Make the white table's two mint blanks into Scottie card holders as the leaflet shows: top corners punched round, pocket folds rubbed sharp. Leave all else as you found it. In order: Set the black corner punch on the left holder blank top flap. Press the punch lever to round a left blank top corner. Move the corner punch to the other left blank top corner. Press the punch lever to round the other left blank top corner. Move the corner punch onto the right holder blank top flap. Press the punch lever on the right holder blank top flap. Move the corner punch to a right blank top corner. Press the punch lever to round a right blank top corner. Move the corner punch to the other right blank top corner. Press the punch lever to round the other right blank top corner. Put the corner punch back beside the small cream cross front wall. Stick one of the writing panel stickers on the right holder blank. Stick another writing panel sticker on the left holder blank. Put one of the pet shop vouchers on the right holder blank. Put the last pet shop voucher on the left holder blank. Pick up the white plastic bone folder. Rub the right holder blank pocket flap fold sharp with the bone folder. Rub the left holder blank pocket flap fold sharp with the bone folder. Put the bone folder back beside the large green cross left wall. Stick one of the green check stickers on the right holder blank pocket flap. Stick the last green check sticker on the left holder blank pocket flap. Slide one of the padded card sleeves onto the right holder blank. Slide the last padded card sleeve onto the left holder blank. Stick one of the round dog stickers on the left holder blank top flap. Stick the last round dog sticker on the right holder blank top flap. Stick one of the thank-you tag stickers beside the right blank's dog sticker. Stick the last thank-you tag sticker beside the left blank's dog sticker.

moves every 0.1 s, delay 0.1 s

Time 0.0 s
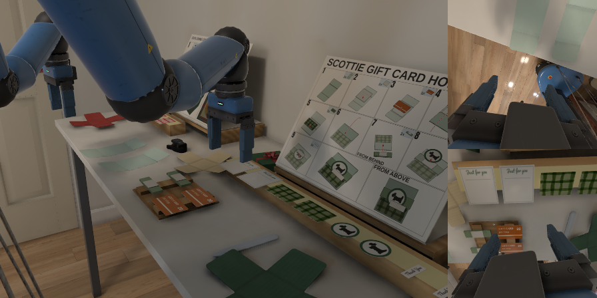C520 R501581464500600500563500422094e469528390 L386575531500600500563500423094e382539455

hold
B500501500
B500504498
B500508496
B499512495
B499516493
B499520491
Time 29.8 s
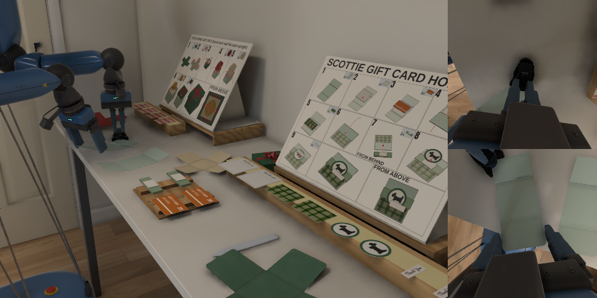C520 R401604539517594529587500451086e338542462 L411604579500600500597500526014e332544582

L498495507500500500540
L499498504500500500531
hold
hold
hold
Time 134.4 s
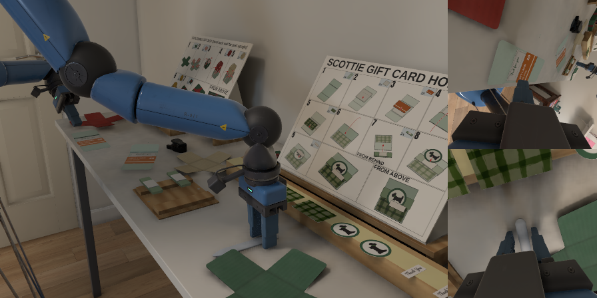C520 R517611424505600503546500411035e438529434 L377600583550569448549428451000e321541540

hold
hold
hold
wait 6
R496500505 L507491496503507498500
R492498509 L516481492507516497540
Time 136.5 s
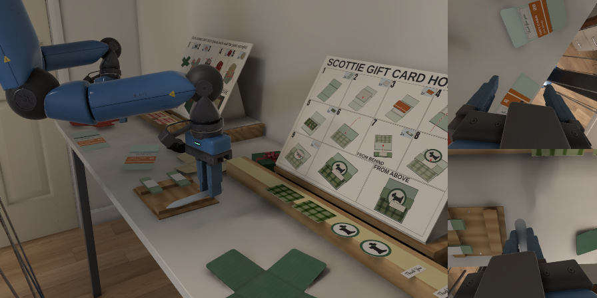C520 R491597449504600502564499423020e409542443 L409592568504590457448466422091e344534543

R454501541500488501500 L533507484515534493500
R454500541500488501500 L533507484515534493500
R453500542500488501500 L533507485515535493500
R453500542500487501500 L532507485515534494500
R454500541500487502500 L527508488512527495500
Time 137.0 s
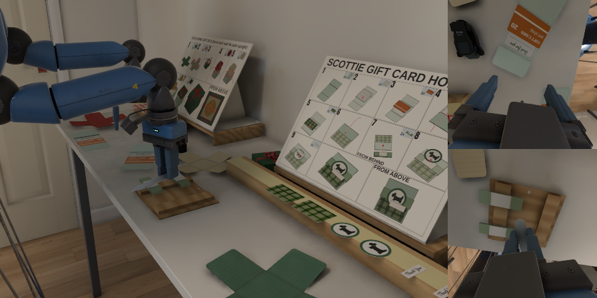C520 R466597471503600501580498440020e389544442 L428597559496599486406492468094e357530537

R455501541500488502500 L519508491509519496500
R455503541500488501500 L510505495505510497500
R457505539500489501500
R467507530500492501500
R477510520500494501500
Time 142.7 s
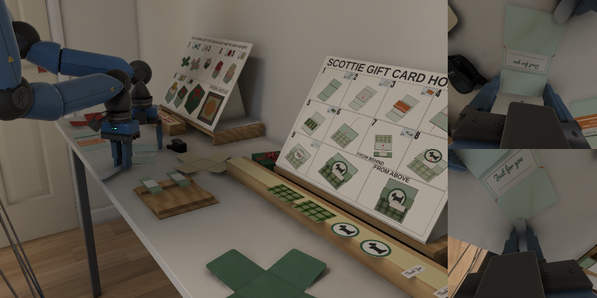C520 R429611518499600498594500465020e392544449 L437611555500600500400500497085e365526533

R520502500
R519502499
R519502500
R519502500
R518501500
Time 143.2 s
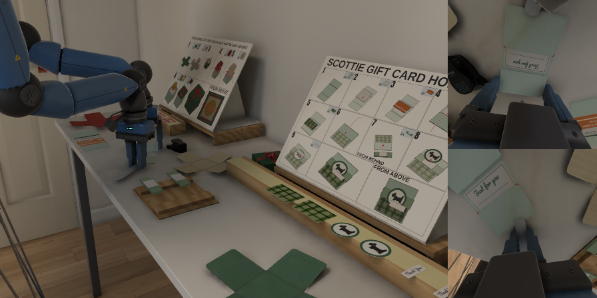C520 R439611518499600498594500465020e396543453 L437611555500600500400500497085e365526533

R515501500
R510500499 L500500500500501500510
R505491495
R502483493 L500498500
R500487495 L500492500
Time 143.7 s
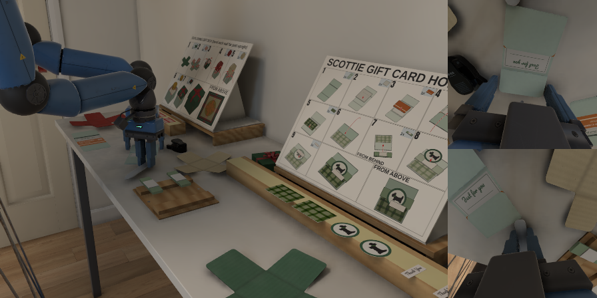C520 R445608517499600498594500465020e398543454 L437611555500600500400500497094e365526533

L499486500
L499490500
R500499500 L500497500
hold
hold
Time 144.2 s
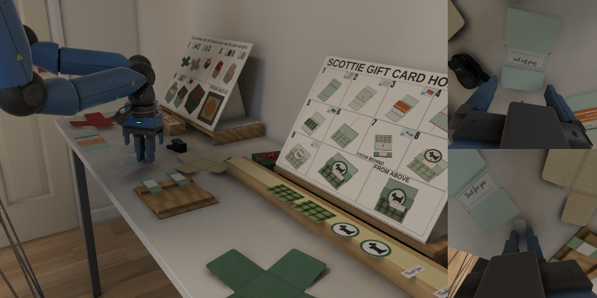C520 R444606516499600498594500465020e397543453 L437607555500600500400500498094e363527533

R493491505500496500500 L492489505500498500500
R484482511500490500500 L481479512500495500500
R472479520501482500500 L466479521500492500500
R461481527501475500500 L453483530500489500500
R455488532501471500500 L445491535500487500500
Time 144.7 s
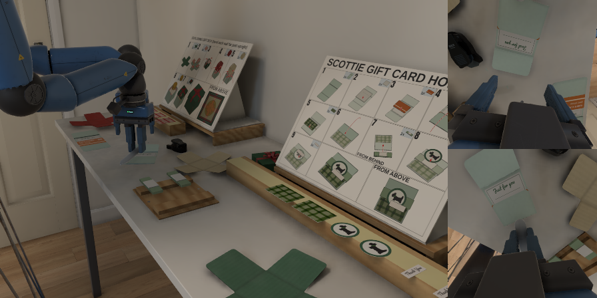C520 R436599523500600499599500485020e396543454 L426599562500600500401500488094e354532533

R452497535501469501500 L443498536500486500500
R452502535501468501500 L443501536500486501500
R455505533501470501500 L443501536500486501500
R465508525501477501500 L443501536500486501500
R477510516501485501500 L445501535500487501500
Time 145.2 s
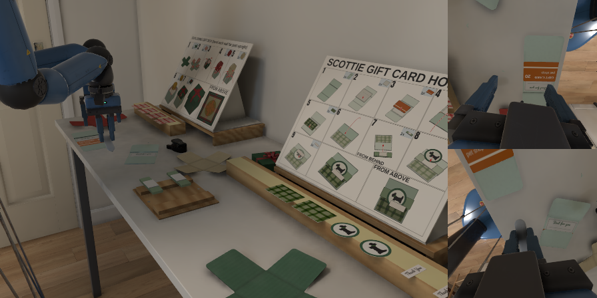C520 R412598539500600499593500537020e394542462 L398598580500600500406500466094e334540533

R489507508501493500500 L455504528500490501500
L468506519500493501500
L484504510501496500500
hold
hold
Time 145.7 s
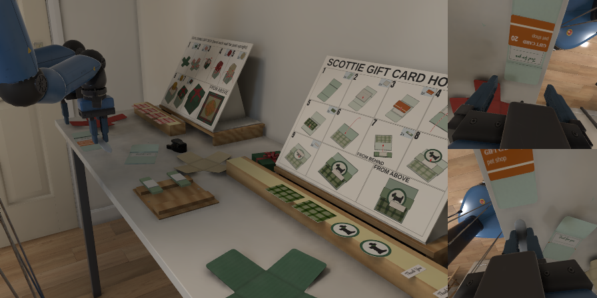C520 R406601544500600500587499549020e393541465 L378600593501600500413500450094e325542533

L500500500500500501500
hold
hold
R499507500 L500507500
R499515501 L500515500
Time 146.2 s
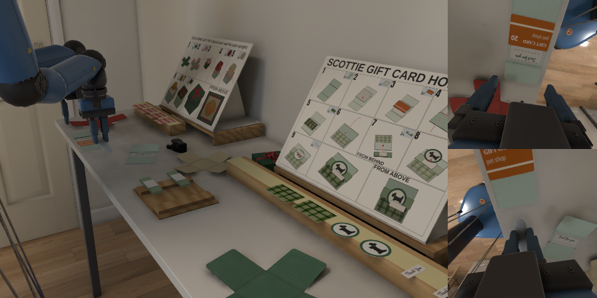C520 R406602544500600500587499549020e393541465 L378600593500600500413500450094e326542533

R500518501 L500521500
R500517501 L500523501
R499510501 L500517500
R499503500 L500509500
L500504500
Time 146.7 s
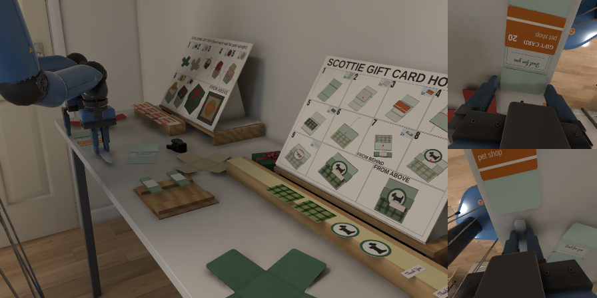C520 R406609545500600500587500549020e393541466 L378610593500600499413499450094e326541534

hold
R500499500
L499499500500500500488
hold
hold
hold
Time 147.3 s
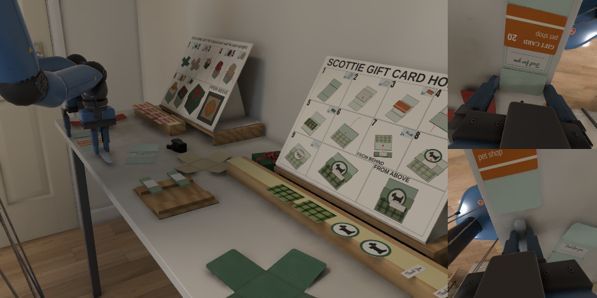C520 R406609544500600500587500549020e393541466 L378611593500600500413500450092e326541534

hold
hold
L500500499500500500496
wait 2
L501497500
L501493500
L501489499
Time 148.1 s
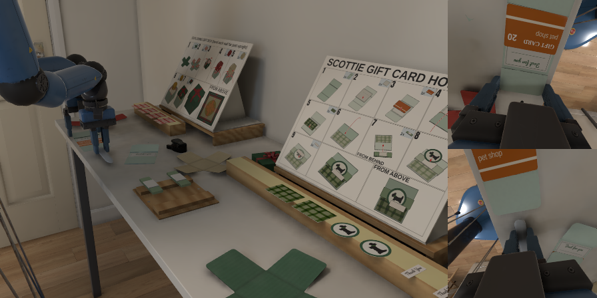C520 R406609544500600500587500549020e393541466 L378610593500600500413499450085e326541534

L500488498
L500492499
hold
L500505501
L499511501
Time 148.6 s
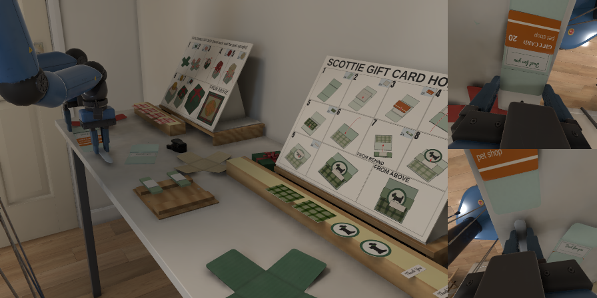C520 R406609544500600500587500549020e393541466 L378606593500600500413500450085e326542533

L499511501
L499508501
L500504500
hold
hold
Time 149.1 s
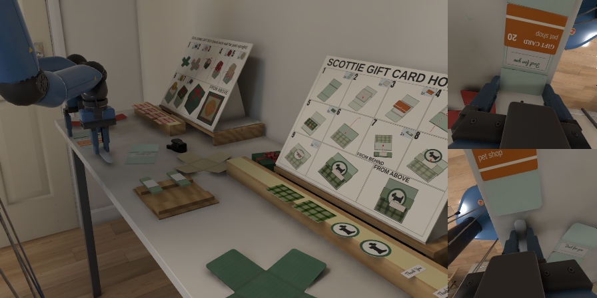C520 R406609544500600500587500549020e393541466 L378611593500600499413499450085e326541534

hold
R500502500499500500500
R499503501498500499500
R498504504498500499500
R497504506497500499500
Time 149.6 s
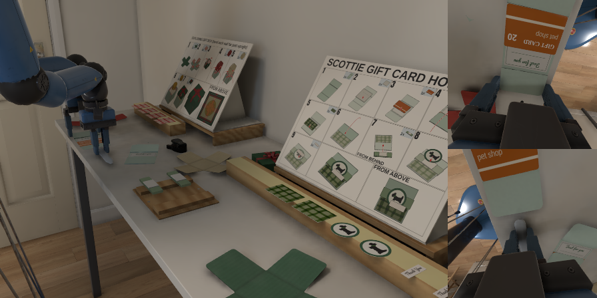C520 R406610545501600499587500549020e393540467 L378611593500600500413500450085e326541534

R495502508
R494500509
R495500508
R497500506
R498500503
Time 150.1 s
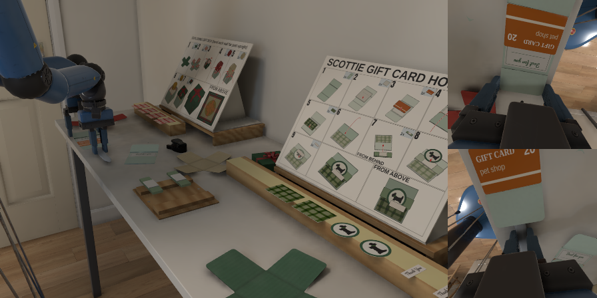C520 R403611549502600496587500549020e393538473 L378611593500600500413500450085e326541534

hold
hold
hold
R499493502504500502500
R497486506507500504500
